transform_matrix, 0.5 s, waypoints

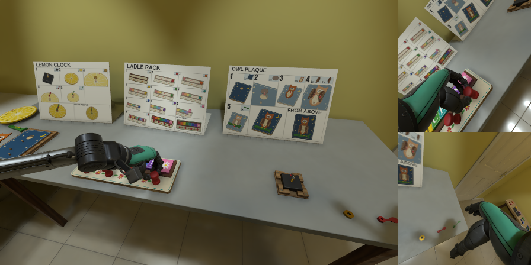R 421 -411 270, -1 0 -100, 69 -72 -1, 96, tips 15 -12 123, 21 106 124, 4 106 125, -13 107 122, -28 104 102. L 434 243 59, 3 2 -100, -93 37 -2, 14, tips 14 -34 123, 25 -67 126, 5 -58 122, -10 -41 57, -22 -41 52. Base. Head 11 32. Camera 149 18 493, 75 17 -63, 20 -98 -3
right matrix: 0.720 0.694 -0.007 0.421 0.694 -0.720 0.002 -0.411 -0.004 -0.007 -1.000 0.270; gripper: 0.096; thumb: 0.015 -0.012 0.123; index: 0.021 0.106 0.124; middle: 0.004 0.106 0.125; ring: -0.013 0.107 0.122; little: -0.028 0.104 0.102
left matrix: -0.370 -0.929 0.034 0.434 -0.928 0.371 0.024 0.243 -0.035 -0.022 -0.999 0.059; gripper: 0.014; thumb: 0.014 -0.034 0.123; index: 0.025 -0.067 0.126; middle: 0.005 -0.058 0.122; ring: -0.010 -0.041 0.057; little: -0.022 -0.041 0.052
base: 0.000 0.000 0.000
head: 0.199 0.551

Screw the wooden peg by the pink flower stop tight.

left matrix: -0.925 -0.379 0.042 0.433 -0.378 0.926 0.014 0.242 -0.044 -0.003 -0.999 0.057; gripper: 0.000; thumb: 0.019 -0.055 0.116; index: 0.022 -0.049 0.121; middle: 0.005 -0.054 0.122; ring: -0.010 -0.043 0.056; little: -0.022 -0.042 0.051
head: 0.201 0.549
